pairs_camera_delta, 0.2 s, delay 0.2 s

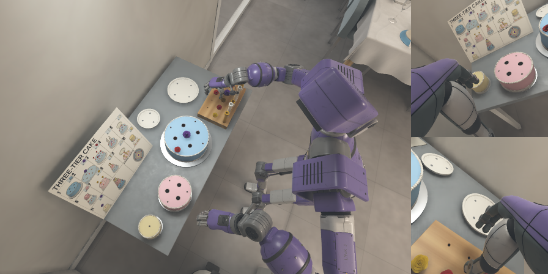R 46 -230 1282, -9 43 90, -92 -39 10, 60, tips 15 9 125, 23 84 126, 7 84 125, -10 40 66. L 38 308 879, -8 43 90, 97 22 -1, 96, tips 15 12 123, 21 -106 124, 4 -106 125, -13 -107 122. Base. Camera 1901, 8 -43 -90

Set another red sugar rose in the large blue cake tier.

R: position x=+31 y=-50 z=+69 rotation rx=-0.3 ry=+1.9 rz=+2.9 grip=-1 thumb thumb_x=+0 thumb_y=+0 thumb_z=+0 index index_x=+0 index_y=+0 index_z=+0 middle middle_x=+0 middle_y=+0 middle_z=+0 ring ring_x=+0 ring_y=+0 ring_z=+0 | L: position x=+0 y=+0 z=+0 rotation rx=-0.1 ry=+0.0 rz=+0.0
